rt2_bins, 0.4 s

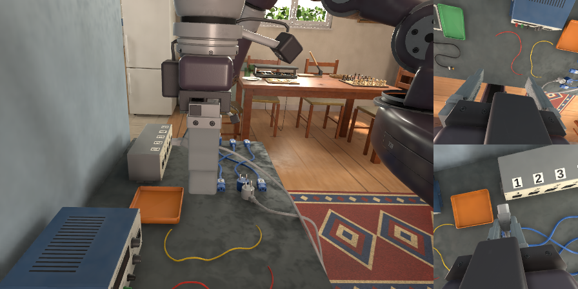R 475 -503 140, 46 -1 -89, 1 -100 1, 23. L 412 -35 299, 0 0 -100, 0 -100 0, 94. Camera 407 274 444, -2 -93 -37, -100 1 4

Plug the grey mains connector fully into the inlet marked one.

0 129 95 90 128 128 128 252 128 128 128 128 128 128 0
